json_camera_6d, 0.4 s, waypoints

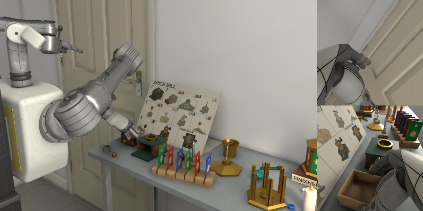R -122 144 1660, 35 71 61, 72 22 -66, 67, tips 12 8 134, 26 92 135, 7 92 135, -11 43 71. L -427 -287 1785, 64 9 76, 73 23 -64, 104, tips 9 10 133, 25 -112 135, 7 -113 135, -11 -113 131. Base. Camera 690, 0 -95 -31
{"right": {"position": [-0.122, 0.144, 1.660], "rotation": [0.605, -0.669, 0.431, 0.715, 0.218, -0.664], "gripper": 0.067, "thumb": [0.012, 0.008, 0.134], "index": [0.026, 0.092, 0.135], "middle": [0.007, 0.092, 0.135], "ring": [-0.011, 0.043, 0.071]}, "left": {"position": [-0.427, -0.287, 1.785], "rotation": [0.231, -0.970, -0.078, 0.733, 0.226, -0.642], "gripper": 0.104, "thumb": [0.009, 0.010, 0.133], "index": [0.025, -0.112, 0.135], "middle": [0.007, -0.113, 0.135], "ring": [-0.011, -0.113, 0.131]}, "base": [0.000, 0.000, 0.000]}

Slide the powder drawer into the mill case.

{"right": {"position": [-0.122, 0.138, 1.657], "rotation": [0.605, -0.669, 0.432, 0.715, 0.218, -0.664], "gripper": 0.050, "thumb": [0.013, 0.033, 0.131], "index": [0.024, 0.081, 0.135], "middle": [0.007, 0.081, 0.134], "ring": [-0.011, 0.044, 0.067]}, "left": {"position": [-0.427, -0.287, 1.785], "rotation": [0.231, -0.970, -0.080, 0.733, 0.227, -0.642], "gripper": 0.104, "thumb": [0.009, 0.010, 0.133], "index": [0.025, -0.112, 0.135], "middle": [0.007, -0.113, 0.135], "ring": [-0.011, -0.113, 0.131]}, "base": [0.000, 0.000, 0.000]}
